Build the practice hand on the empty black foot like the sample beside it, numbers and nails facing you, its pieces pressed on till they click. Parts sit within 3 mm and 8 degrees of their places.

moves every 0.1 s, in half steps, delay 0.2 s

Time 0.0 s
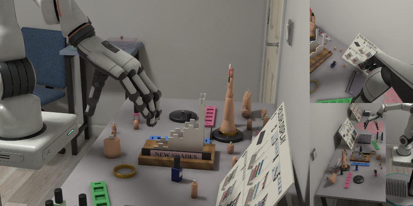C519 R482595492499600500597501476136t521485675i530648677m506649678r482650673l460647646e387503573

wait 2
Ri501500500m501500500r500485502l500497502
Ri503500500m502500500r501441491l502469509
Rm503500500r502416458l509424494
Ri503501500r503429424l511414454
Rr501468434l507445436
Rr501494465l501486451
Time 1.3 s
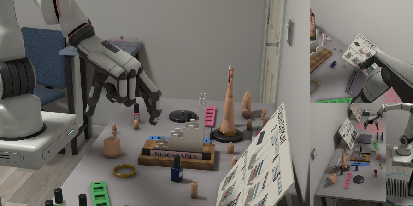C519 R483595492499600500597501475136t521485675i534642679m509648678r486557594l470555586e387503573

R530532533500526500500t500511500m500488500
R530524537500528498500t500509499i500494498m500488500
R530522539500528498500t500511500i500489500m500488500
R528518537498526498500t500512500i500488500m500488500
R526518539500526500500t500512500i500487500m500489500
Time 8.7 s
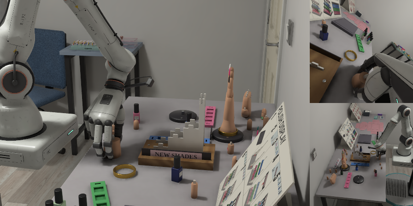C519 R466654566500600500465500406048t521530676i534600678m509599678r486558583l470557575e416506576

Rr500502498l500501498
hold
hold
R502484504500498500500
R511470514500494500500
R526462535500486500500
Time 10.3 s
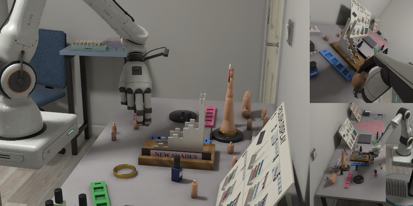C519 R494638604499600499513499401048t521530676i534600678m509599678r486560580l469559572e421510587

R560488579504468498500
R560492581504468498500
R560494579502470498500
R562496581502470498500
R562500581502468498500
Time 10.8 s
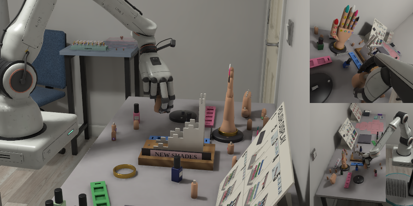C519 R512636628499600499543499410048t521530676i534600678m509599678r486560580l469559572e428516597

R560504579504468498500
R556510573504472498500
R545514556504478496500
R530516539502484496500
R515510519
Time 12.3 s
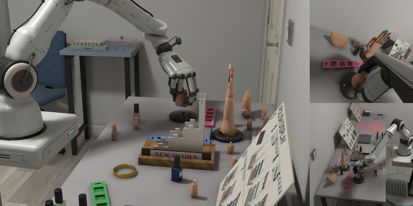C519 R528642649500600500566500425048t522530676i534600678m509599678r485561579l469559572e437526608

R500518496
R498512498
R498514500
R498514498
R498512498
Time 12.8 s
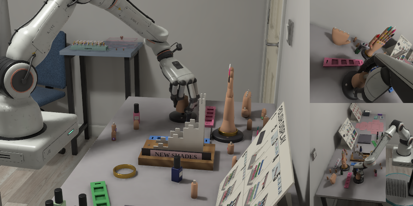C519 R529647649500600500566500425048t522530676i534600678m509599678r485561579l469559572e438529609

R498506498
hold
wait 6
Rt501508499i499496499m500496499
R498496498t500499500i500499500m500499500
Ri500501500m500501500
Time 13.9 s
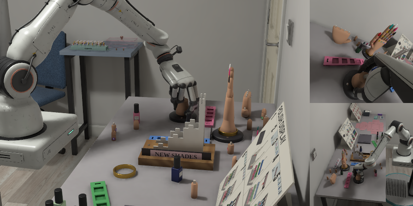C519 R529649649500600500566500425048t522530676i534600678m509599678r485561579l469559572e439529609

Rt500499500i500502500m500502500
Rt500499500i500502500m500503500
Rt500498500i500503500m500503500
Rt500492500i500509500m500510500r500500504l501498505
Rt500487500i500514500m500514500r500498505l500498504
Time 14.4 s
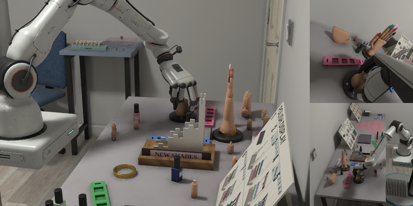C519 R529649649500600500566500425054t522527677i534603678m509602678r485561579l469559572e439529609

Rt500485500i500515500m500516500r500497509l501497508
Rt500491500r500499506l501499505
Rr500500505
Rm500502500r500500503l501500502
Rr500500503l500500502
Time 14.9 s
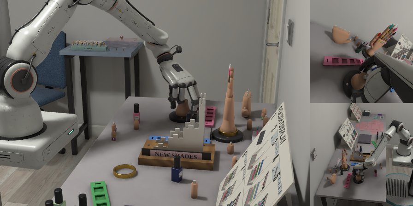C519 R529649649500600500566500425087t522512677i534620678m509620678r486558589l469556580e439529609

Rr500500503l500500502
R498484498r500500503l500500503
R498460498r500499502l501500502
R498436498
R498424498r500499501l501499501
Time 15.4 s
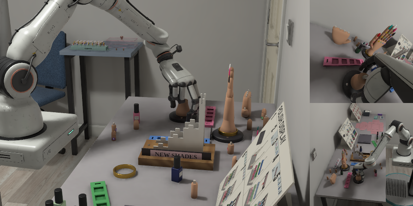C519 R529646649500600500566500425088t522512677i534620678m509621678r486558593l469556584e438528608

R507432488
R527450471
R540474456
R544492452
R532502462
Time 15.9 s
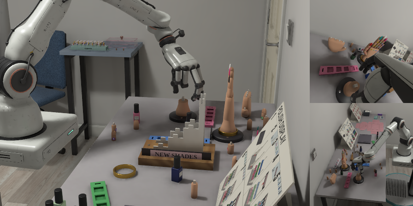C519 R534631643500600500566500425088t522511677i534620678m509621678r486557594l470555585e436523603

R515508481
R502514496
R496520500
R496526498
R496544498
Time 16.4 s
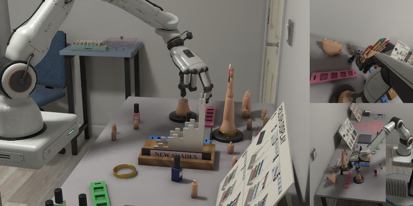C519 R538633639499600501566501425088t521511677i534621678m509621678r486557594l470555585e439524602

R496548496
R494548496t502501501
Rt503501501
Rt504502501
hold
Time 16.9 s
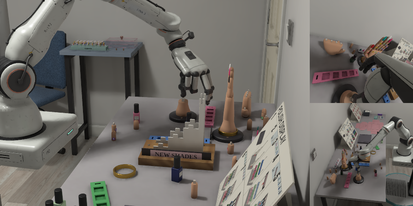C519 R539634639497600506567507426089t518511676i534621678m509621678r486557594l470555585e440524601

R490524496t505502502
R490490496t506502502
R485470489486506493500
R479464473490514492500t502500500
R470470449496524494500t498499499
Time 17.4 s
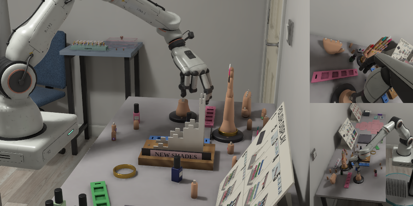C519 R537630638498600501564502423087t524513678i534621678m509621678r486557594l470555585e438524601

R458478428498534498500
R450482414498540500500
R448486414498542502500
R448488412498544502500t499500500
R448488410498544502500
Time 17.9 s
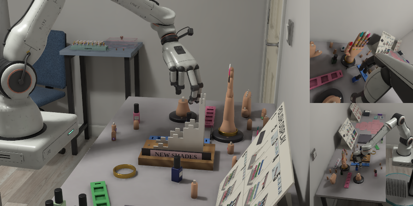C519 R527626620501600501539500408088t522512677i534621678m509621678r486557594l470555585e432517594

R448490410498542502500
R448492412498542502500
R448492408500544502500
R448492410500544504500
R446494409498544504500
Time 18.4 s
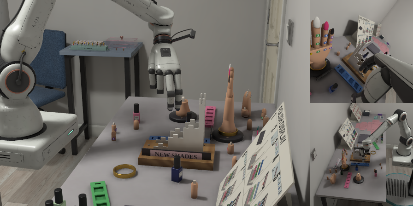C519 R512623594501600501496501400088t521512677i534621678m509621678r486557594l470555585e426511584

R446498411498544502500
R448502412500544502500
R448504410500544502500
R448506410498544502500
R448510410498544502500
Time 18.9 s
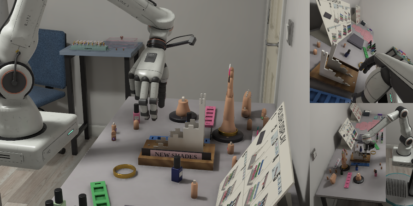C519 R498623570501600501457501410088t521512677i534621678m509621678r486557594l470555585e421508576

R448516412500542502500
R450522412500542502500
R450528414498542502500
R452536418498540502500
R456550426500536502500
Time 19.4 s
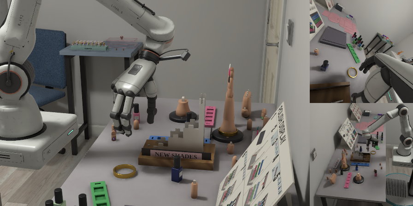C519 R486628549501600500428501430088t521512677i534621678m509621678r486557594l470555585e419507568

R465566440500528502500
R476566461498520500500
R487558481
R496538494498502500500
R500518500
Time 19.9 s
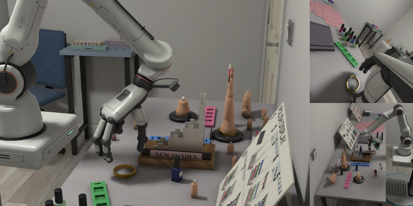C519 R478644536500600500414500449088t521512677i534621678m509621678r486557594l470555585e427510563

R500504500
hold
hold
hold
R500516500
R500532502
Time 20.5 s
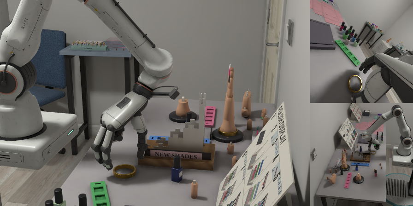C519 R478646536500600500414500448088t521512677i534621678m509621678r486557594l470555585e429511563

R500536502
R500530500
R498518498
R498508498
hold
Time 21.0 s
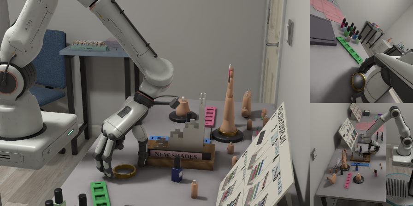C519 R479654536500600500414500448087t521512677i534621678m509621678r486557594l470555585e435514563

hold
hold
Rt500505500i500495500m500495500
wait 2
R500502500t500504500i500495500m500495500
Rt500504500m500495500
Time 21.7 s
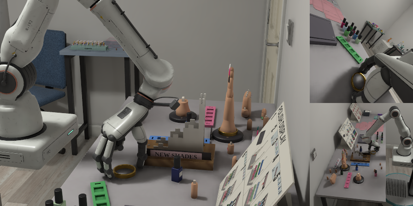C519 R479654536499600500414499448080t521516677i534617678m509617678r486557594l470555585e435514563

Rt500504500
Rt500504500i499495500m500495500
Rt500504500m500495500
Rt500504500i499495500
Rt500504500i500495500m500496500
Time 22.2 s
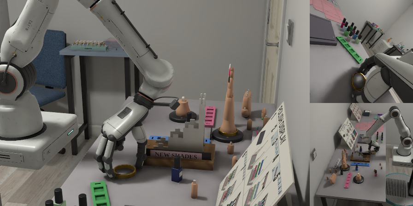C519 R479654536500600499414499449070t521521677i534614678m509610678r486557594l470555585e435514563

Rt500504500i500495500m500496500
Rt500499500i500495500m500501500
Rt500499500i500494500m500501500
hold
Ri500494500
Ri500494500
Ri500494500
Ri499493499
Ri499493499
Rt500501500i499498500
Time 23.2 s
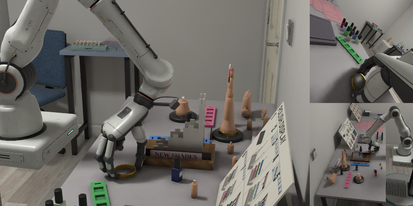C519 R479654536499600499414499449065t521521677i534607679m509609678r486557594l470555585e435514563

Rt500505500i500498500m500498500r500500499l500501499
Rt500510499i500497499m500496499r500500496l501501497
Rt501512499i500495499m500495499l501501496
Ri499494499r500500496l501501496
Ri499493499m500496499r500500496l501501496
Rr500500496
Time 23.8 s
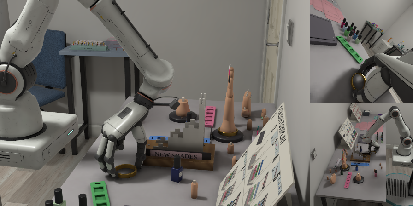C519 R479654536500600500414500448062t521523677i534606678m509607677r486557590l470556581e435514563

Rr500501496l500501497
Rr500501496l500501497
hold
Rr500501496l500501497
hold
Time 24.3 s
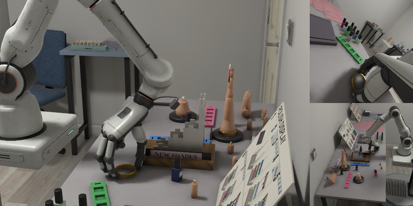C519 R479654536500600500414500448062t521523677i534606678m509607677r486558585l470558576e435514563

Rr500501497l500501497
Rr499502498
hold
hold
R498484500t501511499r500502499
R498464502
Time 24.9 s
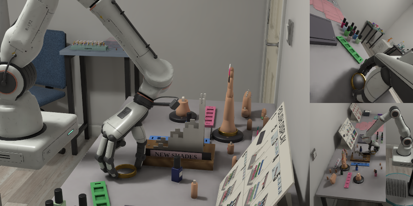C519 R479654536500600500414500448062t521523677i534606678m509607677r486560580l469559572e435514563

R500438506500496500500
R505422516500490500500
R514416535500478500500
R523424555500466500500
R532436573500456500500
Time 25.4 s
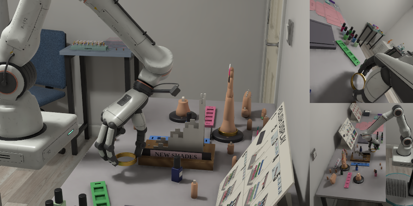C519 R480638540500600500419500441062t521523677i534606678m509607677r486561579l469559572e424508565

R536448584500448500500
R536462588500446500500
R538470590500444500500
R540476592502442500500
R541482594502442500500
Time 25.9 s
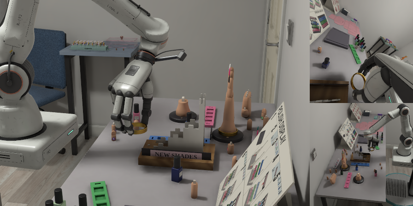C519 R490625562500600499454499411062t521523677i534606678m509607677r486561579l469559572e416506572

R538488592502442500500
R540490592502442498500
R541494594502442498500
R541496596502440498500
R540500592504442500500
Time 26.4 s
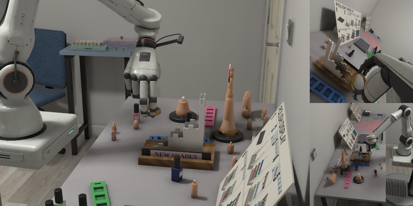C519 R501622587500600499508499400062t521523677i534606678m509607677r486561579l469559572e415506578

R542502592504442498500
R540504592504442498500
R540504592502440498500
R541506594502440498500
R540508592504442498500
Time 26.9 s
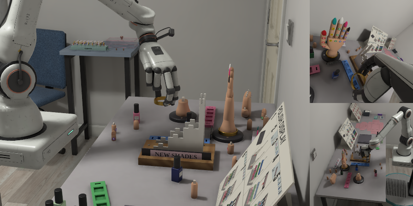C519 R512623610499600499554500416062t521523677i534606678m509607677r486561579l469559572e417508584

R542508592504442498500
R542508592504440498500
R538510590504444498500
R536512582504448498500
R531514567504456498500
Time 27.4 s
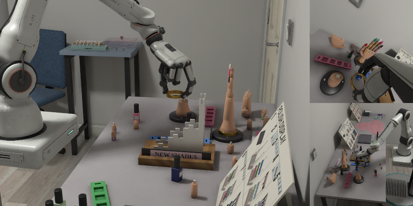C519 R523626635499600498590500456062t521523677i534606678m509607677r486561579l469559572e422511590

R522514547504470498500
R511510523504484498500
R504504506504494498500
R500500498
hold
